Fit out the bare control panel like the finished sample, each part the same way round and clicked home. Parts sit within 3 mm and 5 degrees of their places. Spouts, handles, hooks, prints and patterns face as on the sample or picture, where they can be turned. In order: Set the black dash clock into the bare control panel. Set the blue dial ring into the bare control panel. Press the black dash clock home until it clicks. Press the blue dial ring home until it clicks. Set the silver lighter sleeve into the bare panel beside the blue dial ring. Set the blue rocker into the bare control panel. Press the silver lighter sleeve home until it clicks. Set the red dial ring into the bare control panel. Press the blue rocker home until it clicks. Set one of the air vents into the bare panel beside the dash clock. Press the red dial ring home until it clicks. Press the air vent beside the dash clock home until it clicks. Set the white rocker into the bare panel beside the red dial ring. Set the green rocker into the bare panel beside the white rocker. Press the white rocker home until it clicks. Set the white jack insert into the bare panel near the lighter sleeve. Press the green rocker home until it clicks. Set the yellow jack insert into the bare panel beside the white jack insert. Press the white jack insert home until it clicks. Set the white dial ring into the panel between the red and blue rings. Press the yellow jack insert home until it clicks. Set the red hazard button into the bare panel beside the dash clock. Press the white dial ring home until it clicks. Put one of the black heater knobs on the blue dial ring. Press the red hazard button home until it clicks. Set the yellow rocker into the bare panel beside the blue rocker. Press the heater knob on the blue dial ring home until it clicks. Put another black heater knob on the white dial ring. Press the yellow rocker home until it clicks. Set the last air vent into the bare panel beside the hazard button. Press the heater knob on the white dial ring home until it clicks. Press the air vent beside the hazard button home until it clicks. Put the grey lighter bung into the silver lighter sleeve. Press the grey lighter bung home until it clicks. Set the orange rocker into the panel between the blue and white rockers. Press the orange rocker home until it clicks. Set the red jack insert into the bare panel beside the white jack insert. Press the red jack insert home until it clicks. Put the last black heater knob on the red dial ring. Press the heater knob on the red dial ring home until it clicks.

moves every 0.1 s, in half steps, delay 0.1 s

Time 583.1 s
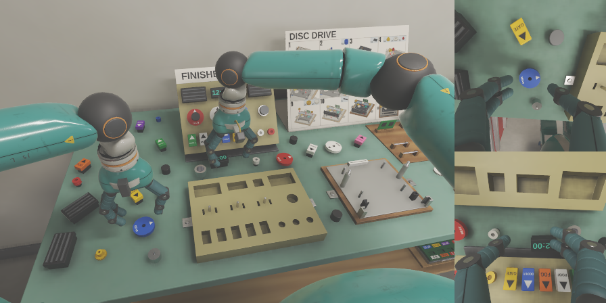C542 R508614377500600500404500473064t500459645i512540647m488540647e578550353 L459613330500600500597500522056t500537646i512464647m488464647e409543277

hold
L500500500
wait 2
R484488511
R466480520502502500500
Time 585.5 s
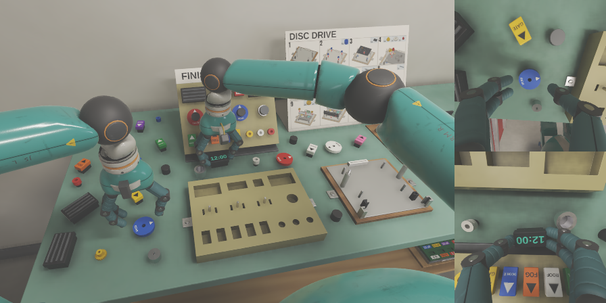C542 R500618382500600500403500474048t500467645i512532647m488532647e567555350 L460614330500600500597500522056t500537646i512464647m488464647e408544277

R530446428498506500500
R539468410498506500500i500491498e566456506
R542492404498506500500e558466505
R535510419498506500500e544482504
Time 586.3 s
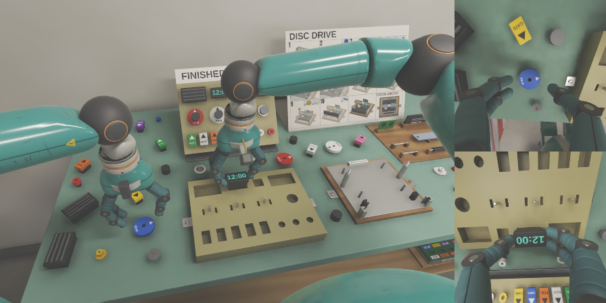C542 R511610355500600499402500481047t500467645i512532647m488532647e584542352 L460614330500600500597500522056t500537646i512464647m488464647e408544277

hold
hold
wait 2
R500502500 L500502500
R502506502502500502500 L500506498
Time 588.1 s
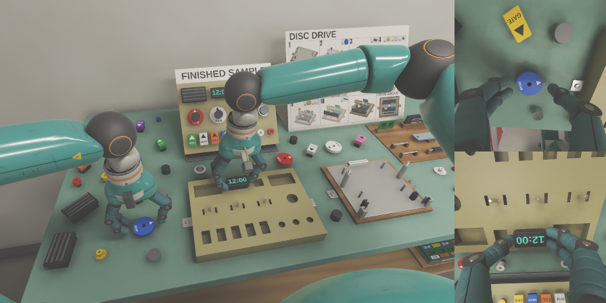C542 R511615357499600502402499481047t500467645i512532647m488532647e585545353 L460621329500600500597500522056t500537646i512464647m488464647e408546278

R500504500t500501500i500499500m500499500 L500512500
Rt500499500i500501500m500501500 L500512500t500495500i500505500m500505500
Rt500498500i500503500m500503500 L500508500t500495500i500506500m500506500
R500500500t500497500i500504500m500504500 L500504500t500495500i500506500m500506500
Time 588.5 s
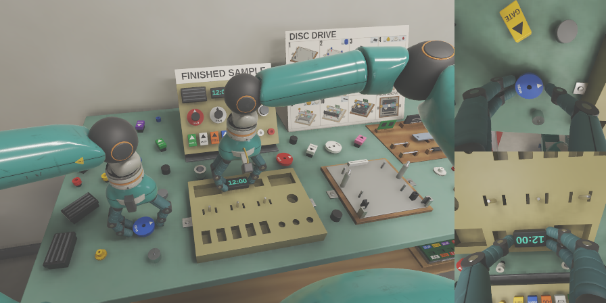C542 R512616357499600502402499481050t500466646i512533647m488533647e585545353 L460623329500600500597500522047t500532646i512469647m488469647e408546279

Rt500497500 Lt500495500i500506500m500506500
Lt500495500i500506500m500506500
Lt500499499i500501499m500501499
R500496500 Lt500495499i500504499m500504499
R500488500 Lt500491497i500506498m500506498
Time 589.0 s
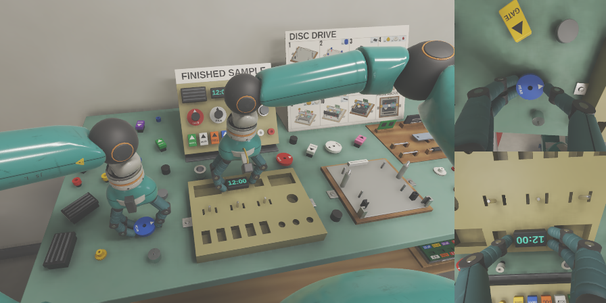C542 R512616357499600502402499481056t500463646i512536647m488536647e585545353 L460624329500600500597500522039t500529646i512473647m488474647e408547279

R504482501 Lt500489497i500508498m500508498
R516482503498500500500
R531486506 Li500509498m500508498
R545492508498500500500e540492501
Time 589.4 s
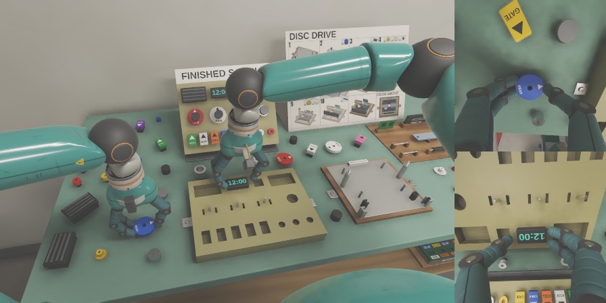C542 R513613357499600501402499480056t500463646i512536647m488536647e587544353 L460624329500600500597500522037t500528645i512474647m488474647e408547279

R543504508498500498500e536494501
R524516504
R506526499
R502532498
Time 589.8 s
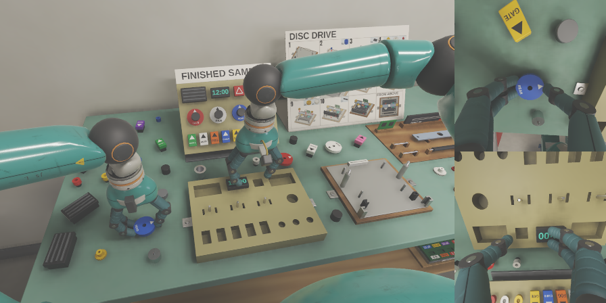C542 R521613358499600500402500481056t500463646i512536646m488536647e594543353 L460623329500600500597500522037t500528645i512474647m488474647e408546279

R505538497
Rm500503501 L500502502
R506534499i500504502m500504502
R506534499498500491500i500504503
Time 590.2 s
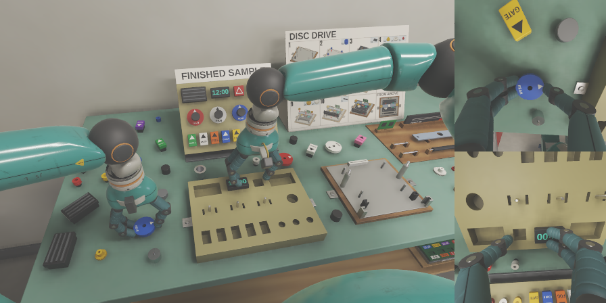C542 R520614358496600501402496481054t500463646i512534645m488534645e595544353 L460624329500600500597500522037t500528645i512474647m488474647e408546279

Ri500505503m500505503
hold
Ri500505503m500506503
R502524498499500492500i500506503 L500486502
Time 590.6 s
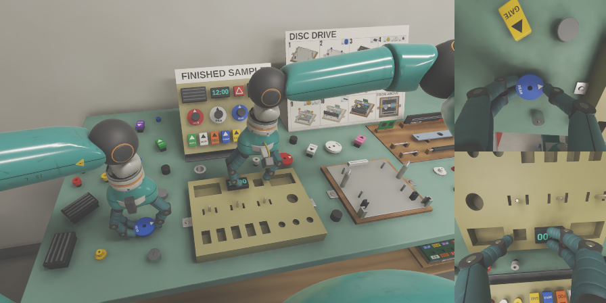C542 R520614358495600500402495481055t500463646i512535645m488534645e596544353 L460624329500600500597500522037t500528645i512474647m488474647e408547279

R500504498499500496500m500506503 L502460502500498500500e503482492
R500478500500500498500i500506503m500507503 L517436505500490500500e510472502
R498448500501500496500i500506502 L545424510500476500500
R508424510501500494500t500505500i500492500m500493500 L574436516500460500500
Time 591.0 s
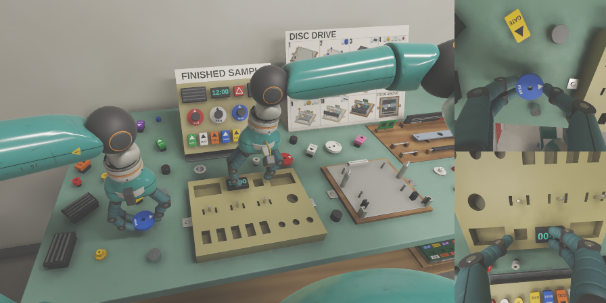C542 R520612358495600500402495481059t500463646i512539648m488539648e597544353 L461616330500600500597500525037t500528645i512474647m488474647e409543278

R527416527501500494500i500489498m500489498e517460485 L602466521498444500500
R552426550501500496500t500505500i500489498m500489498e535466486 L619490526498434500500
R576454571499500496500t500502500i500498499m500497499e550486491 L625498527500430500500
R591482582499500496500t500505499i500497499m500497499 L624500525500430500500e591470590
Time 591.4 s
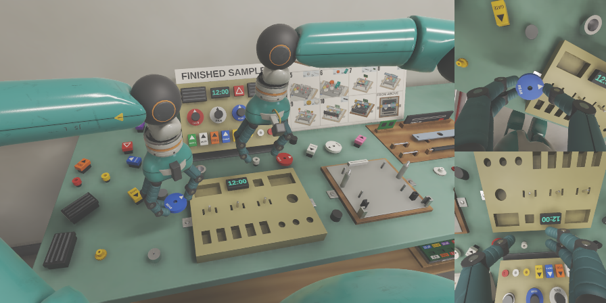C542 R526596364498600500402498481047t500467646i512531647m488531647e600536350 L481607334500600500580500559037t500528645i512474647m488474647e420537295

R594498584t500503500i500498500 L622500524500430498500e599472579
R584506576t500503499i500497499m500497499 L622500524500430498500e605478572
R564518559t500501500i500499500m500499500 L620504524500432498500e608482563
R538518536 L606508522500440498500
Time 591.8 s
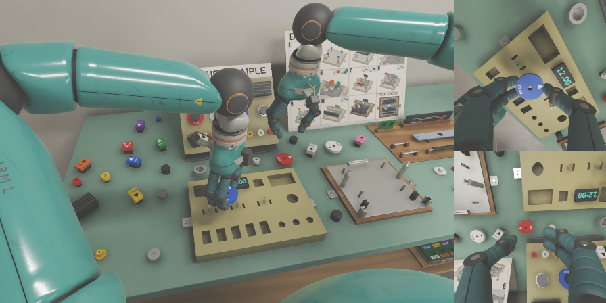C542 R546594381499600499402499481041t500471645i512529646m488529646e613538349 L508607339500600499541501591037t500528645i512474647m488474647e441531313

R517510515 L578516516500454500500
L547518509500472498500
R498500500t500499500 L520510504
hold
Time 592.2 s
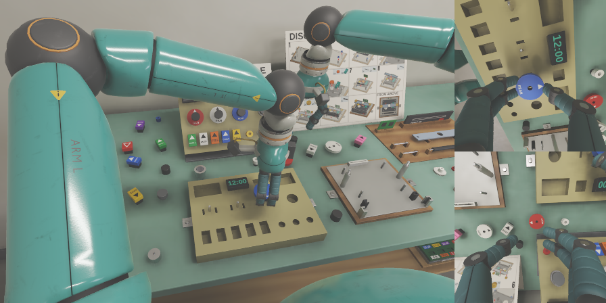C542 R551596385500600500402500481040t500471645i512528646m488529646e616540349 L526610343500600499507501600037t500528645i512474647m488474647e458530321

hold
hold
hold
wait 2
L500502500500498502500
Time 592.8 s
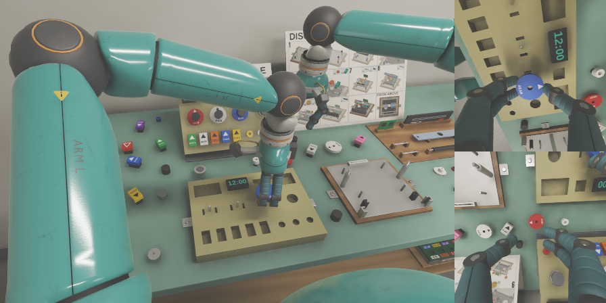C542 R551596385500600500402500481041t500470645i512528646m488529646e616540349 L526610343501600500507500600037t500528645i512474647m488474647e458530321

L498508500
L498510500500498502500
L498512498500498502500
L500512498502498502500
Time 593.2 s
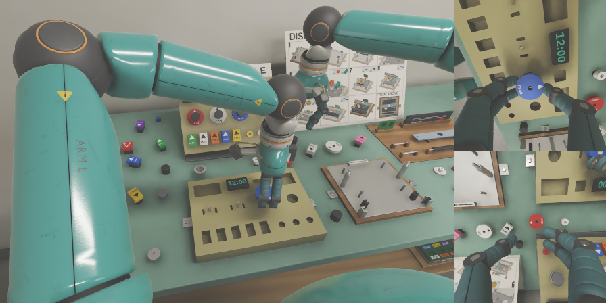C542 R551596385500600500402500481041t500470645i512528646m488529646e616540349 L526612343499600499505501600037t500528645i512474647m488474647e458531321

L500510500
L500510500
L500512500
L500512500
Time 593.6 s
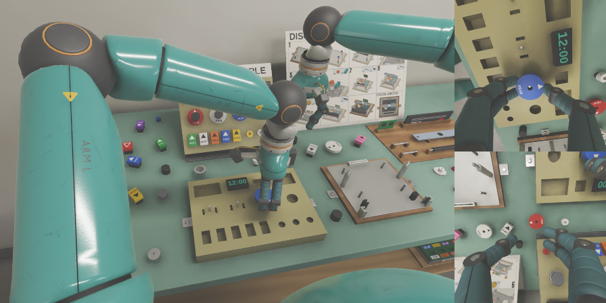C542 R551596385500600500402500481041t500470645i512528646m488529646e616540349 L526614343498600500505500600037t500528645i512474647m488474647e459531322

L500512500
L500510500t500493499i500506499m500505499
L500508500t500498500i500502500m500502500
Lt500501500i500499500m500499500
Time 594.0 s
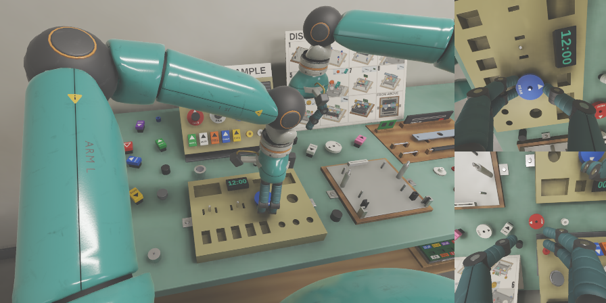C542 R551596385500600500402500481041t500470645i512528646m488529646e616540349 L526616343498600500505500600037t500528645i512474647m488474647e459533323

L500502500t500502500i500498500m500498500
Lt500503500i500496500m500496500
Lt500504500i500496500m500496500
Lt500503500i500496500m500496500
Lt500501500i500496500m500496500
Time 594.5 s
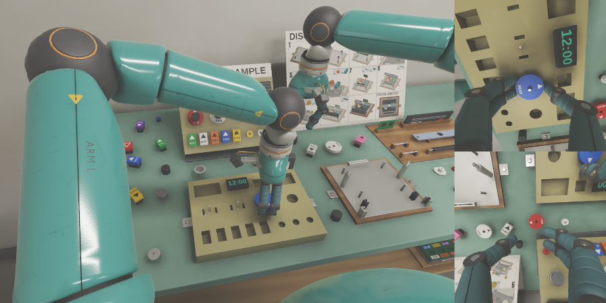C542 R551596385500600500402500481041t500470645i512528646m488529646e616540349 L526617343498600500505500600045t500532646i512470647m488471647e459533323

L500496500
L500490500m500497500
L501486508
L501486518t500501500i500500499m500499500
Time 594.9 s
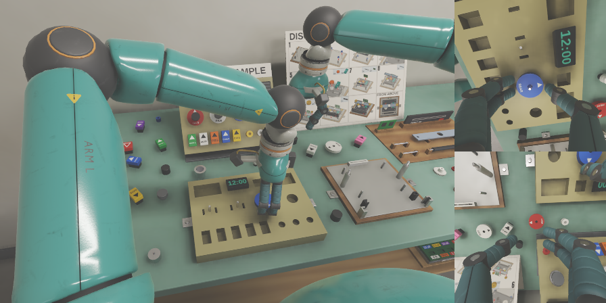C542 R551596385500600500402500481041t500470645i512528646m488529646e616540349 L526615343498600500505500600048t500532646i512467647m488468647e459532323

L502490531498500498500i500501500
L503498541m500501500
L502508533
L501518514
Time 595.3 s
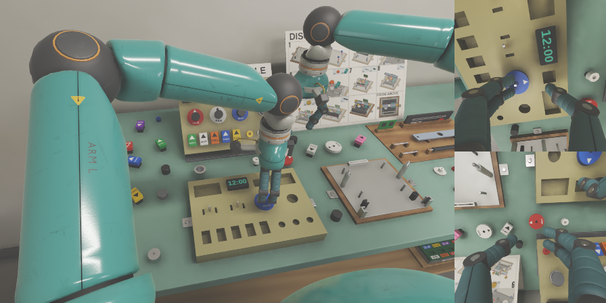C542 R551596385500600500402500481041t500470645i512528646m488529646e616540349 L526614350500600499505501600049t500533645i512468647m488467647e460534323

L500526500
L499534496e499510504
L498536498e501510504
Li500498502m500498502e501510504
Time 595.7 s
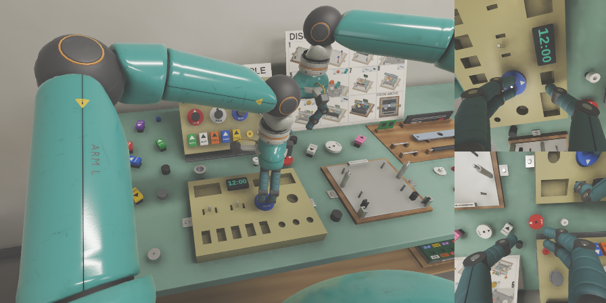C542 R551596385500600500402500481041t500470645i512528646m488529646e616540349 L526615350500600498505502600047t500533645i512470645m488470645e461535324

hold
Li500497503m500497503
Lm500496503
Li500496504m500496504
hold
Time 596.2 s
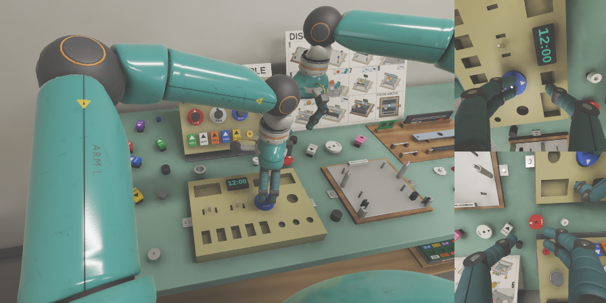C542 R551596385500600500402500481041t500470645i512528646m488529646e616540349 L526615350500600497505503600047t500533645i512469645m488469645e461535324

L498518500502498500500i500496504m500496504
L498498498500500500500i500495503m500495503
L494476501
L483456503t500498500i500501501m500501501
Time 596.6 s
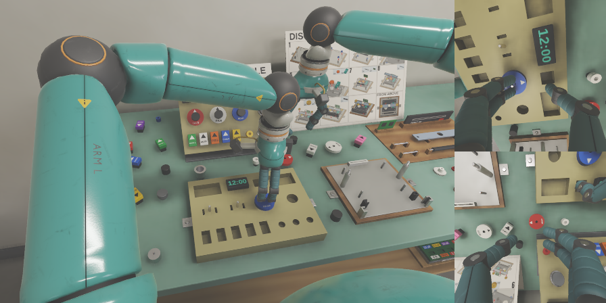C542 R551596386500600500402500481041t500470645i512528646m488529646e616540349 L526614350500600495505505600050t500533645i512467648m488467648e461536324

L453452514506502499500t500495500i500508499m500508499
L420466526504504499500i500509498m500509498e441484469
L398482536502506500500t500495500
R498502500 L389492539502506500500t500497499i500505498m500505498
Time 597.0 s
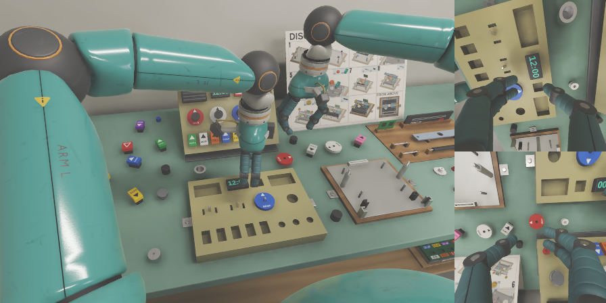C542 R551596385500600500402500481041t500470645i512528646m488529646e616540349 L514606354500600498507502600039t500529646i512473647m488473647e452532319

R478506496 L387500538502506500500t500499500i500501500m500501500
R447510488 L387500538502506500500t500499500
R414516480 L387502538500506502500
R389520473e406504513 L385500540500506502500
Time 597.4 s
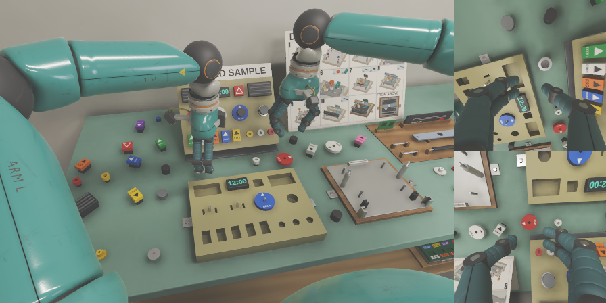C542 R543597384500600500402500481041t500470645i512528646m488529646e612540351 L489605363500600499512500599036t500527645i512475647m488475647e438535313

R377522471e391506508 L387500538500506500500e464512475
R373520471e386510501 L387500538502506500500
R373520471e381516494 L389500539502506500500
R375522471e381520484 L390502537500506502500
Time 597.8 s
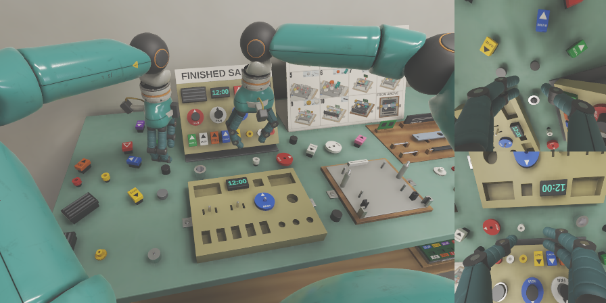C542 R517602378500600500402500481041t500470645i512528646m488529646e589542352 L465605371500600500516500599035t500527645i512474647m488474647e429538307

R379528472e378526476 L396512536500506502500
R391534476e390528468 L409524532
R418540481e418532473 L437536523502504500500
R451548489 L467544512
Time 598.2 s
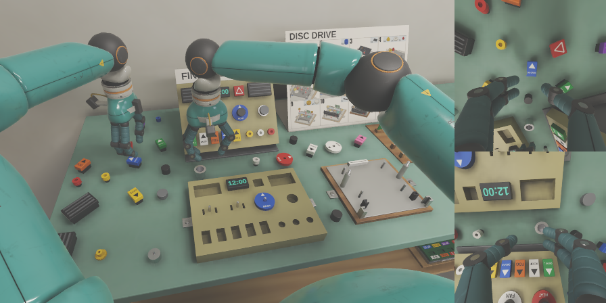C542 R492608372500600499402500481041t500470645i512528646m488529646e564547347 L444609378500600499520501598035t500527645i512474647m488474647e426543306

R478540496 L487536504
L497514504
R500502500 L500502500
hold
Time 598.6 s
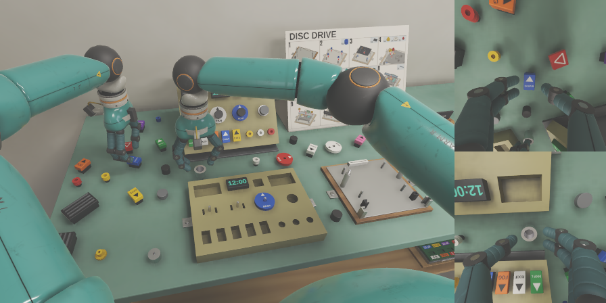C542 R488614371500600500402500481041t500470645i512528646m488529646e557553345 L441615379500600500521500598035t500527645i512474647m488474647e426546307

R500500500
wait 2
R502506502
R506514503
R506522503
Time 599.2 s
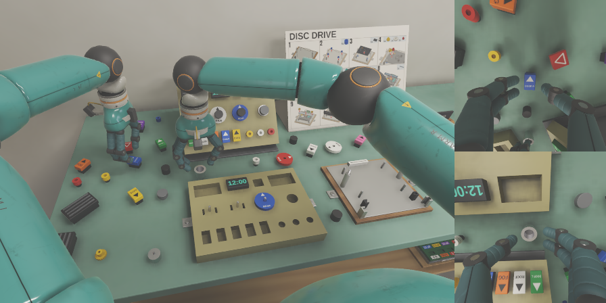C542 R488615372500600500402500481041t500470645i512528646m488529646e557553345 L441615379500600500521500598035t500527645i512474647m488474647e425546307

R504524503t500504500i500496500m500496500
R500520500i500495500m500495500
R500514500t500504500
R500508500t500504500i500495500m500495500
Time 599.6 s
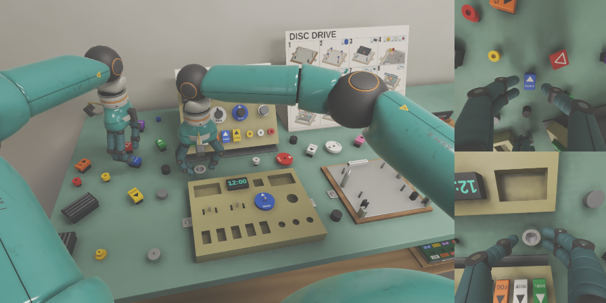C542 R488619372500600500402500481036t500473645i512526646m488526646e558555346 L441615379500600500521500598035t500527645i512474647m488474647e425546307

Rt500504500i500495500m500495500
Rt500504500
Rt500504500i500495500m500495500
Rt500504500i500496500m500495500
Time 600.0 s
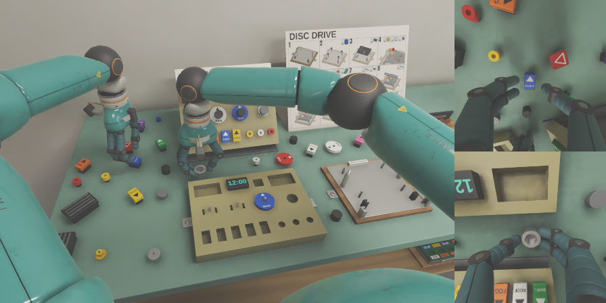C542 R488620372500600500402500481026t500477645i512520646m488521646e558556346 L441615379500600500521500598035t500527645i512474647m488474647e425546307

Rt500499500i500495500m500501500
R500496500t500503499i500498499m500498499
R502474498t500507497i500496498m500495498
R509450496t500510497m500494498
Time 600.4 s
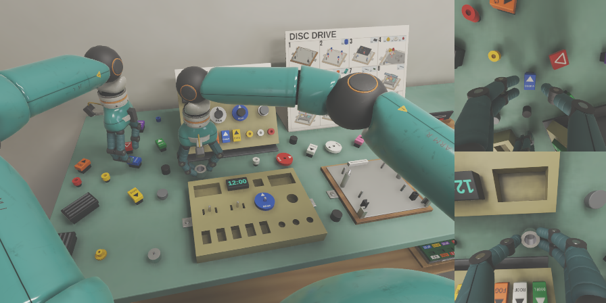C542 R488620372500600500402500481024t500478645i512518647m488520647e558556346 L441615379500600500521500598035t500527645i512474647m488474647e425546307

R533434488498502498500t500507498m500495499e535452507
R557434476e566446516
R584454465i500496499m500494499e597450524
R599478457t500507498i500495499m500493498e611462525
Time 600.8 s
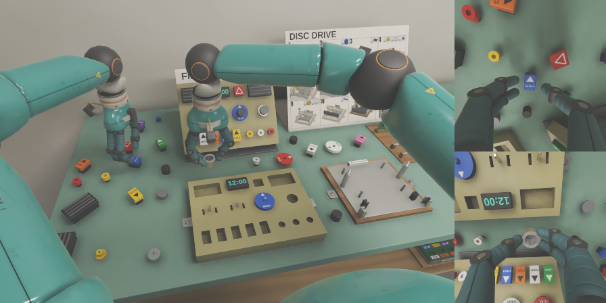C542 R497606368501600500402500482022t500480645i512518646m488520647e566547348 L441615379500600500521500598035t500527645i512474647m488474647e425546307

R608498453i500494498m500492497e614476519
R608500453t500508497e612480510
R609502451t500509497i500494498m500492497e611484502
R606500453m500492498e607484493
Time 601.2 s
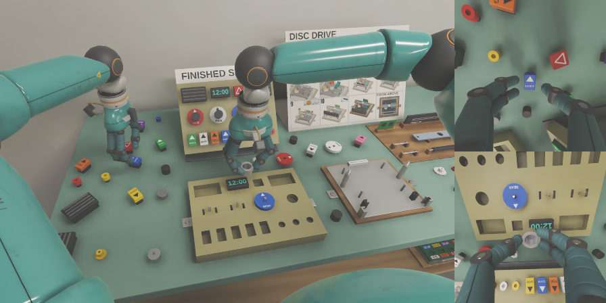C542 R520605358500600500402500482022t500480645i512517646m488519646e590540352 L441615379500600500521500598035t500527645i512474647m488474647e425546307

R604506454
R593514460
R566526472
R538534483
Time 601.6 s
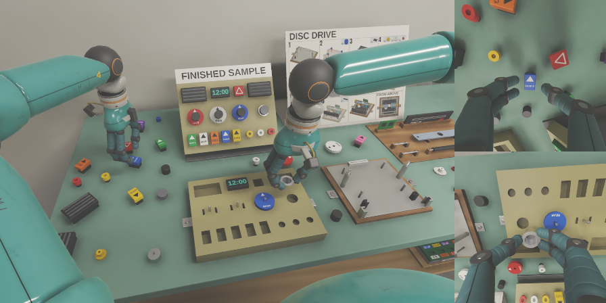C542 R541607349500600500402500482021t500480645i512517646m488519647e612538350 L441615379500600500521500598035t500527645i512474647m488474647e425546307

R516524493
hold
R500500500
R500500500
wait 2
